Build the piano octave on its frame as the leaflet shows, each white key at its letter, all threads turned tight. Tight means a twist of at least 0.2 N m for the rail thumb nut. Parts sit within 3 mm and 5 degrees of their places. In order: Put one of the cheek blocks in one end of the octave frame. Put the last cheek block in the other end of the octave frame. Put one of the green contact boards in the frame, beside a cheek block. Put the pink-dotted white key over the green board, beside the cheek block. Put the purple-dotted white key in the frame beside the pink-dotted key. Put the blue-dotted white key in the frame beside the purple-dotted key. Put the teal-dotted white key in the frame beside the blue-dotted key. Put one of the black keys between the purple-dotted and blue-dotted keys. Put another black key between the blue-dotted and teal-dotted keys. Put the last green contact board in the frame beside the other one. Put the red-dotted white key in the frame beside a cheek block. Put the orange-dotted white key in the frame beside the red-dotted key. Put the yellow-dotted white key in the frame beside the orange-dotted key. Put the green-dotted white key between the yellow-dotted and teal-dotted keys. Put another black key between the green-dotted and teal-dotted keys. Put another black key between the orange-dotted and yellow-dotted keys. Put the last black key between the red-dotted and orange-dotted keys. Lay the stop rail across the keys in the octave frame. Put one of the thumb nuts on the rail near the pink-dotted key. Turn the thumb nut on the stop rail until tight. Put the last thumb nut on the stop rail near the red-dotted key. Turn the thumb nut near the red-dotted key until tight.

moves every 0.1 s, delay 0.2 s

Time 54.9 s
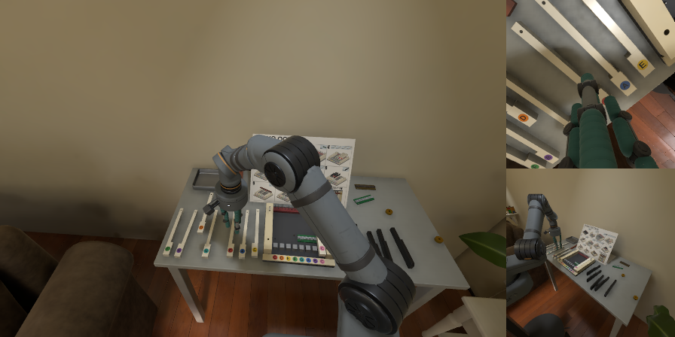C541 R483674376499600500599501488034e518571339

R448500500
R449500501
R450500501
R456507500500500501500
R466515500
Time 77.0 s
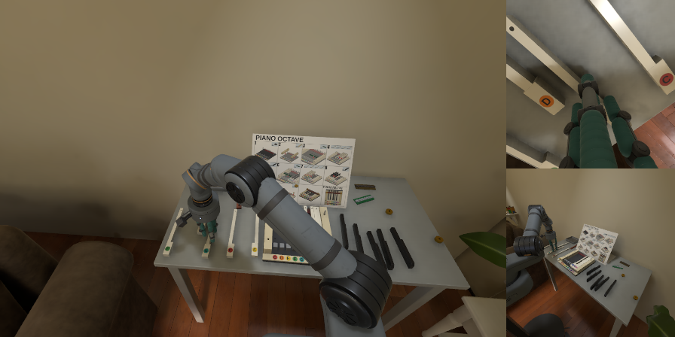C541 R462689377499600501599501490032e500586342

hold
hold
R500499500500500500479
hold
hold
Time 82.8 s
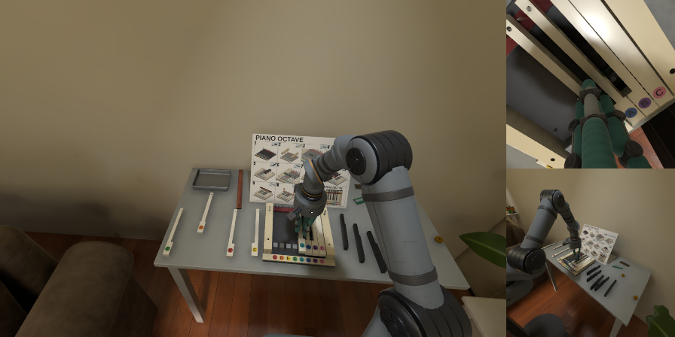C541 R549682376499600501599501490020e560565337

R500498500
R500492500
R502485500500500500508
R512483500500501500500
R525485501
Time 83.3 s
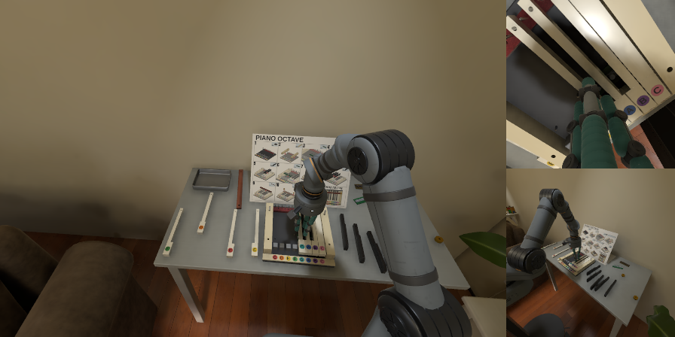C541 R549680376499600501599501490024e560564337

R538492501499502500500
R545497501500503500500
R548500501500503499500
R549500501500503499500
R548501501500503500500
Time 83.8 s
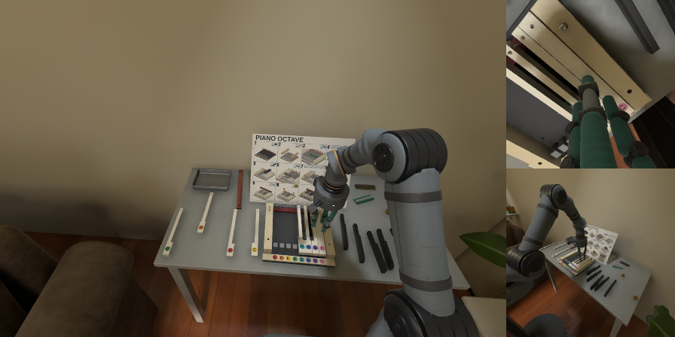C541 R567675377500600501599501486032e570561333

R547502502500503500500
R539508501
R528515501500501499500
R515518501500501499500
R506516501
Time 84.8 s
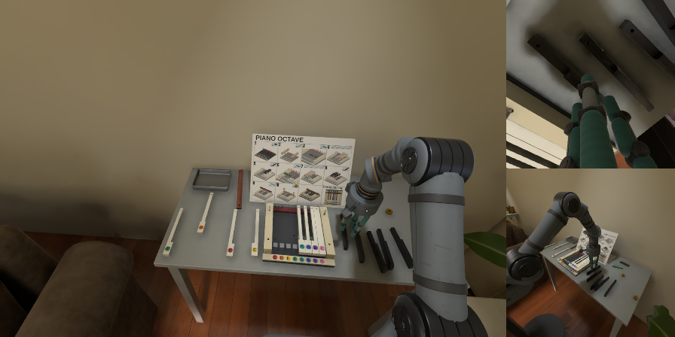C541 R593683377500600500598500481032e587567336

R499503500
R498504500
R498505501501500501500
R499506501
R500506500500500500500
R500505500
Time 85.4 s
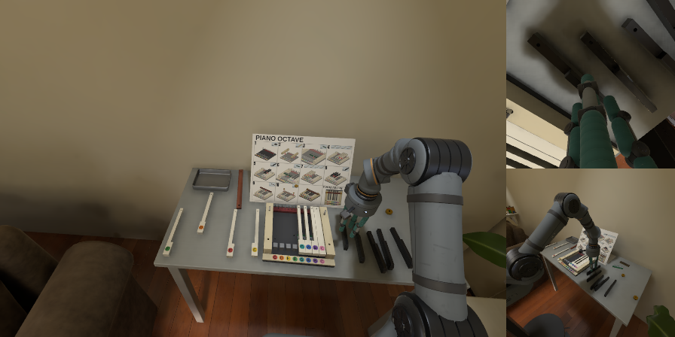C541 R593684377500600501598500481032e587568336

R500505500
R500506499
R500505500
hold
hold
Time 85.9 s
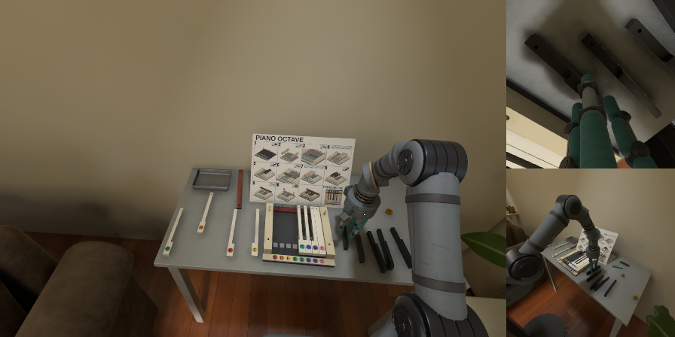C541 R593687377500600501598500481032e587570338

hold
R500499500500500500479
hold
R500500500
hold
hold
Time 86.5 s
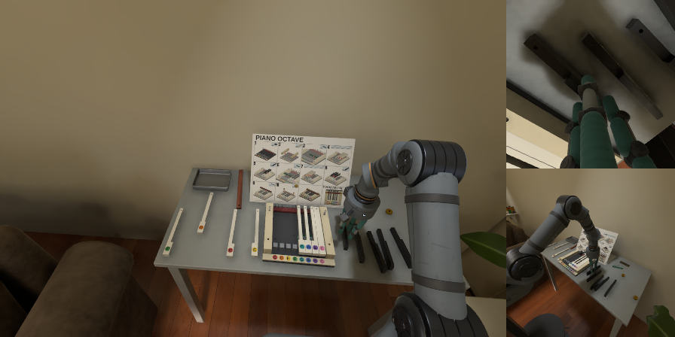C541 R593688377500600501598500481026e587570338

hold
hold
hold
R500498500
R500491500
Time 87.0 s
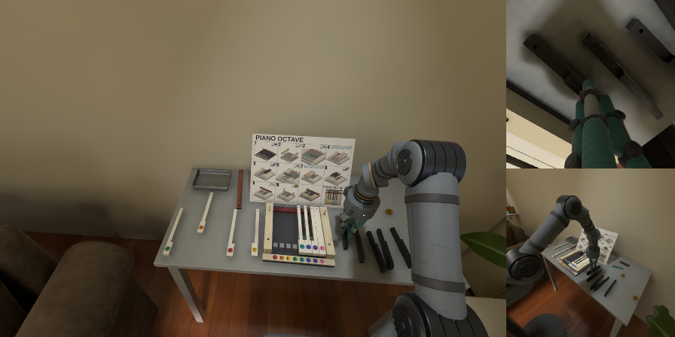C541 R593688377500600501598500481018e587570338

R500481500
R500470499
R497463500e497483483
R487461501499499500500
R475465503499498500500
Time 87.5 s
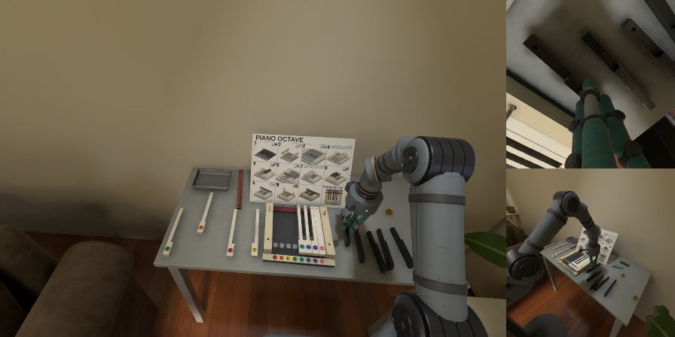C541 R593680377500600501598500481018e586565334

R462478506499497500500
R454491507500496500500
R451498507500496500500
R453501506500497501500
R461510505500498501500
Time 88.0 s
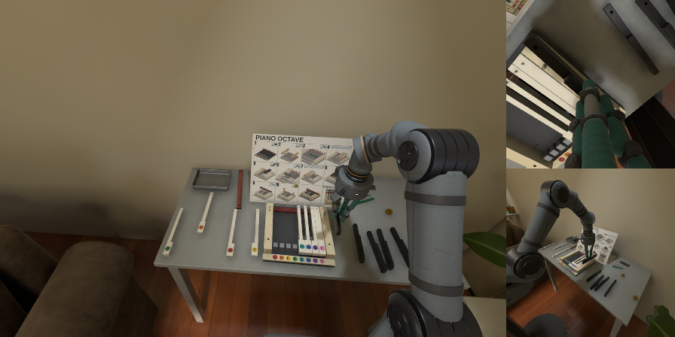C541 R578665380500600501599500485018e577558330

R472517504500498501500
R486519502
R496515501
R499509500
hold
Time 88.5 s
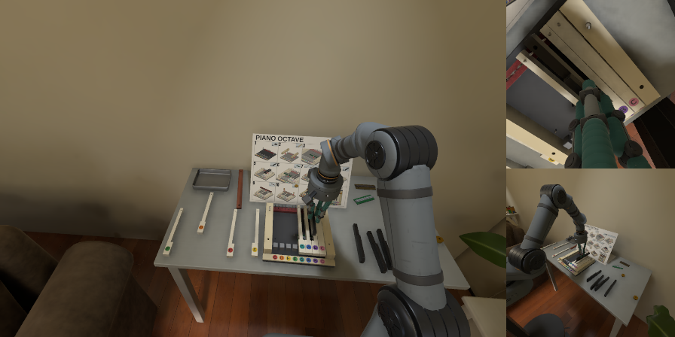C541 R560671382499600501599501490018e567561335

R500500500
hold
hold
R500501500501499499500
R500502500
R500504500
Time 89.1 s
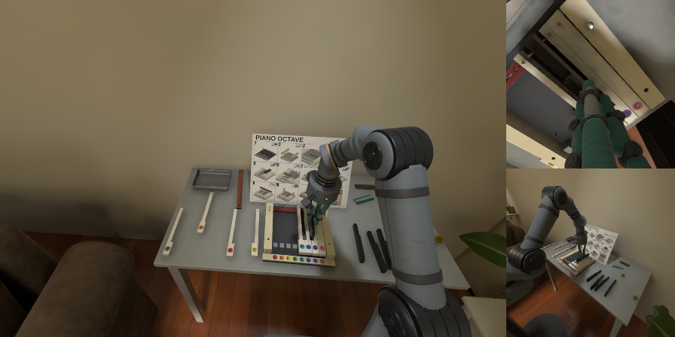C541 R559673382499600501599501490018e567562336

R500505500
R500506500
R500506500
R500505500
R500505500
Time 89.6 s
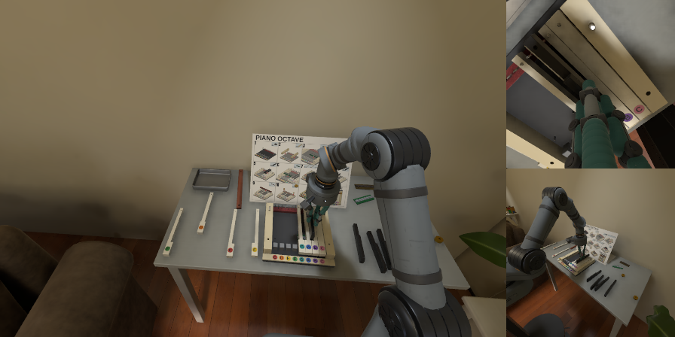C541 R559676382500600502600500490018e566563337

R500506500
R500506500
R500506500
R500505500
R500505500
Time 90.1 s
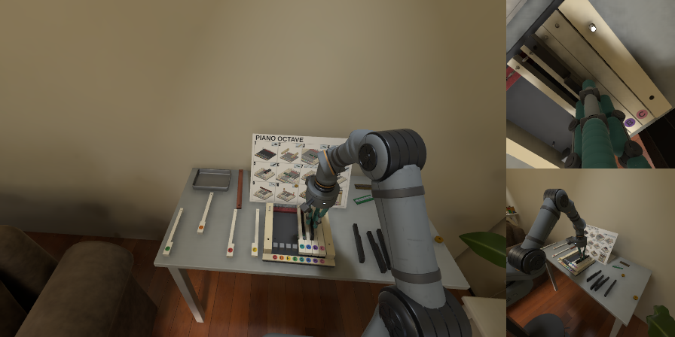C541 R559679382500600502600500490018e566565338

R500505500
R500504500
hold
hold
R500501500501500500510
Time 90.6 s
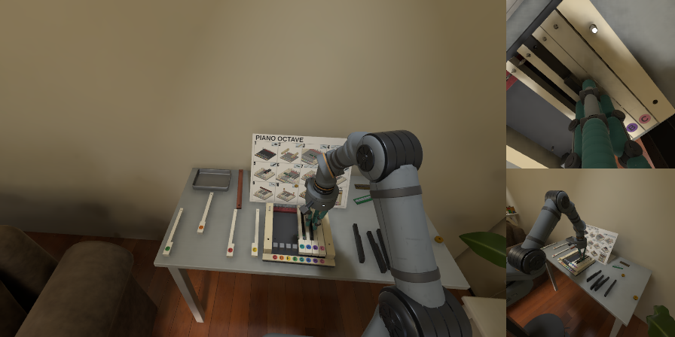C541 R559681382500600502600500490018e566566340

R500501500501500500505
hold
hold
R500496500
R500487500
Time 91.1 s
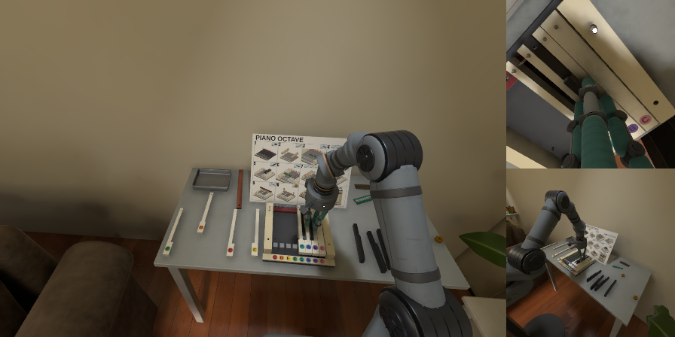C541 R559682382500600502600501490023e566566339

R506482497500500500508
R518483493499501500500
R532489488
R542495484499502500500
R547499482500502500500
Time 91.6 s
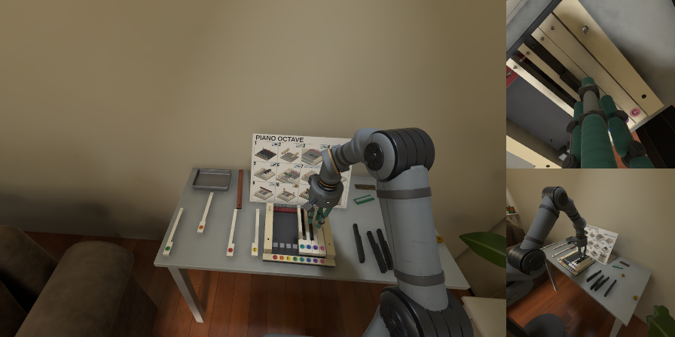C541 R563675381500600502599500490028e569562336

R548500481500502500500e531499483
R547499482499503500500
R547500482499503500500
R542505484
R533513487500501500500
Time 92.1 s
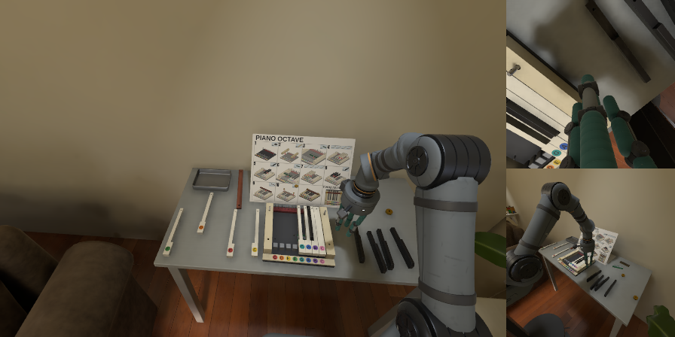C541 R587674371500600502599501486031e584560327

R522519491
R510519496499501499500
R503514500
R500507501
R500502500501500500500
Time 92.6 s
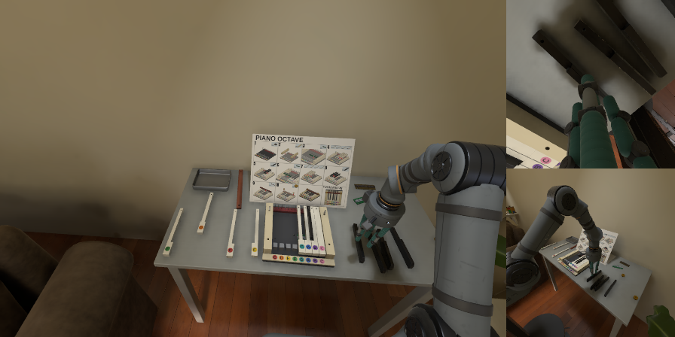C541 R603681365499600501599501483031e594563326

hold
hold
R500501500
R500503500
R501505500
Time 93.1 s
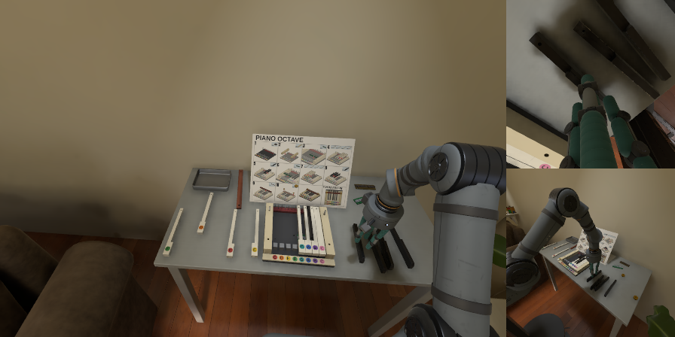C541 R603683365500600501599501483031e594564327

R501506500
R500506500
R500505500
R500505500
R500506500
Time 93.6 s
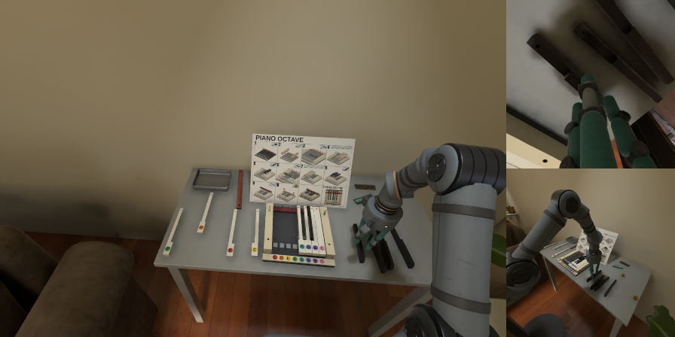C541 R603685365500600501599501483031e595566328

R500505500
R500503500
hold
hold
R500500500500500501479
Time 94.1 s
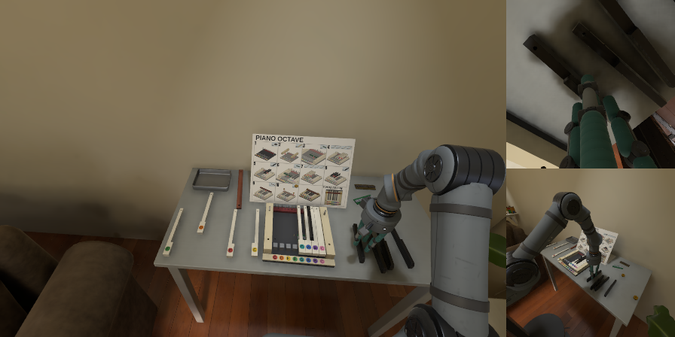C541 R603688365500600501599501483031e595567329

hold
R500500500500500500500
hold
hold
hold
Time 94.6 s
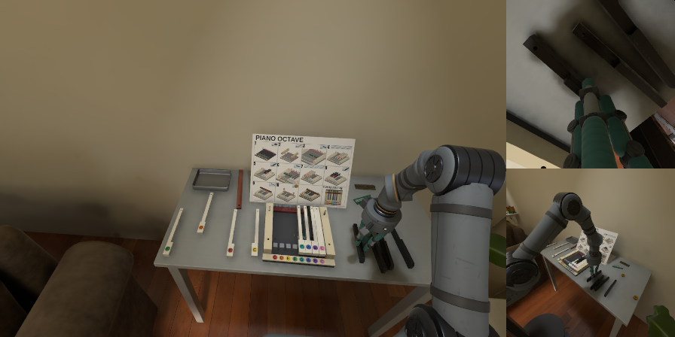C541 R603688365499600501599501483020e595567329

hold
hold
hold
R500495500
R500486500
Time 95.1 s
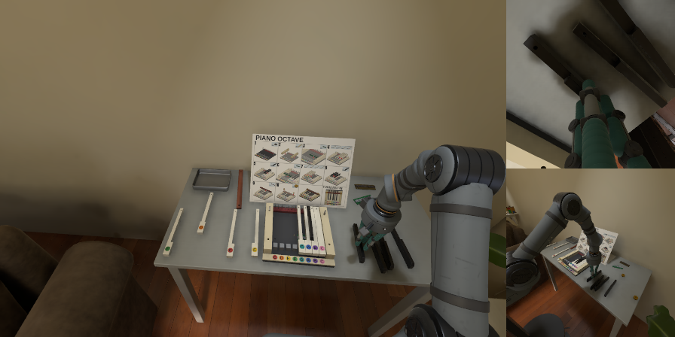C541 R603688365499600501599501483018e595567329

R500476500
R500467500
R494462502
R484461506499499500500
R472470510
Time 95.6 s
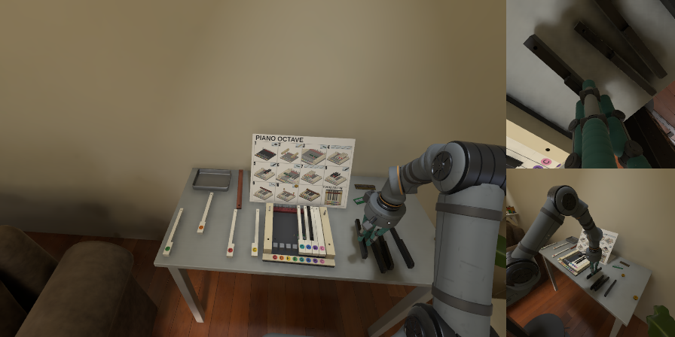C541 R603678365499600502599501483018e594562324

R461484514499499500500
R455494516499498500500
R453498517500498500500
R454500516500498500500
R454500515500498500500
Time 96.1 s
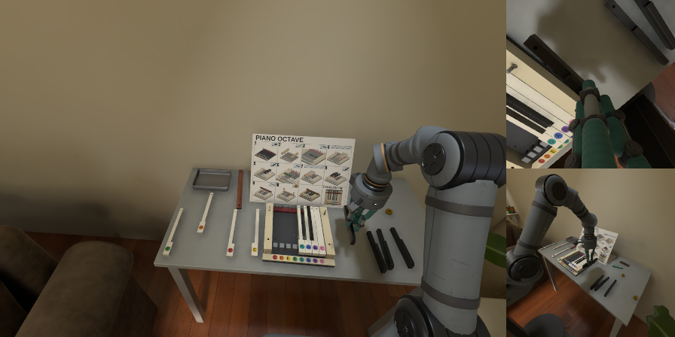C541 R587665371499600501599501485018e583556324

R455501516
R455501516500498501500e476508514
R461506513e480509512
R470514510501499500500e482511513
R482518507
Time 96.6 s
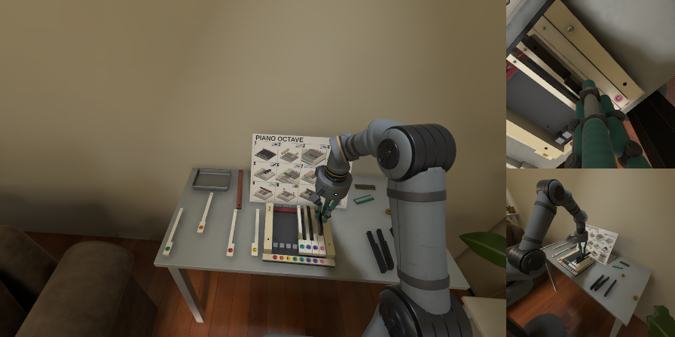C541 R562665380499600500599501489018e569558332

R493518503
R498512500
hold
R500500500
hold
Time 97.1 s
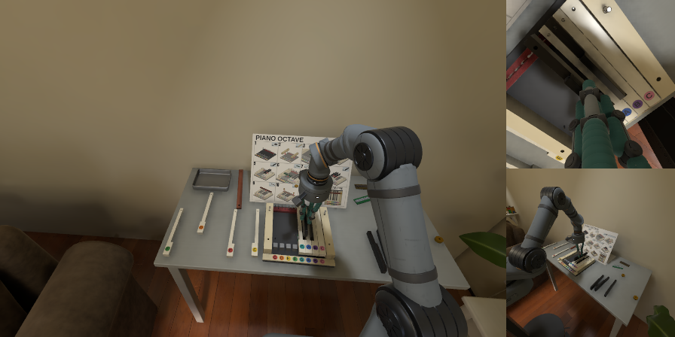C541 R553673383500600501599501490018e563563337

hold
R501501500
R500502500501499500500
R500503500502499500500
R500504500
R500505500
